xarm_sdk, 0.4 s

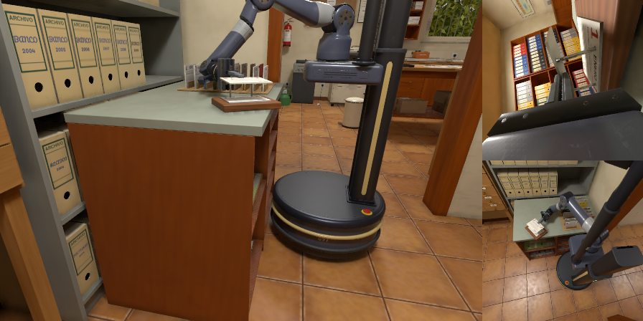R 363 454 871, -76 65 -5, 4 -4 -100, 3. Base. Camera 74 1410 968, 26 -89 -38, -96 -29 1
arm.set_servo_cartesian([363.2, 454.4, 870.8, -93.0, 0.2, 49.7])
arm.set_gripper_position(23)
base.move(0.0, 0.0, 0.0)

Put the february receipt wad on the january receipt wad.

arm.set_servo_cartesian([363.7, 454.4, 868.1, -93.0, 0.2, 49.7])
arm.set_gripper_position(1)
base.move(0.0, 0.1, 0.0)
